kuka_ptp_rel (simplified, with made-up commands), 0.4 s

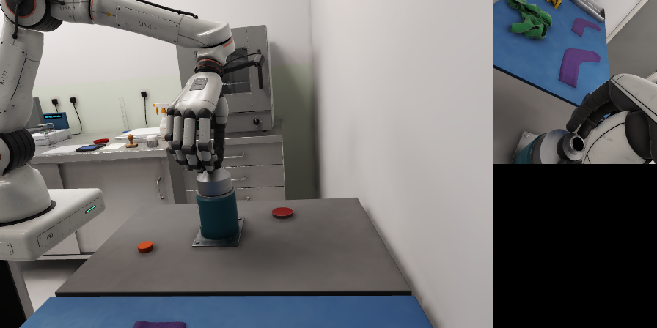R joints -14 21 89 -65 104 86, 609 4 183, -1 2 -100, -14 -99 -2, 45, tips 21 33 177, 30 99 178, 6 100 178, -18 100 173, -39 103 155. Torso joints 507. Base. Camera 823 -668 370, -19 94 -28, 98 18 -8

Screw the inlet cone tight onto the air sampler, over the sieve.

PTP_REL {A1 2.44, A2 -14.46, A3 18.62, A4 8.19, A5 -37.40, A6 -19.30}
GRIP(45.1)
